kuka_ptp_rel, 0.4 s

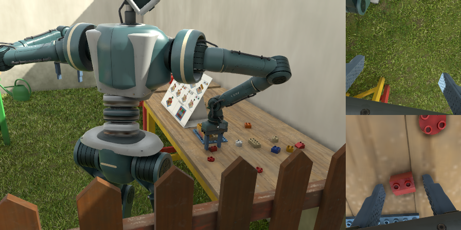R joints 77 61 -127 121 -126 53 -151, 286 -263 22, 0 2 -100, -71 70 1, 56. L joints 108 120 -95 139 92 -104 19, 199 431 283, 0 0 -100, -1 100 0, 110. Torso joints 409. Base. Camera -900 -515 653, 87 33 -37, 36 -93 2

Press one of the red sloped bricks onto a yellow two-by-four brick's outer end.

R: PTP_REL {A1 0.14, A2 -0.01, A3 0.03, A4 -0.14, A5 0.29, A6 -0.03, A7 -0.25}
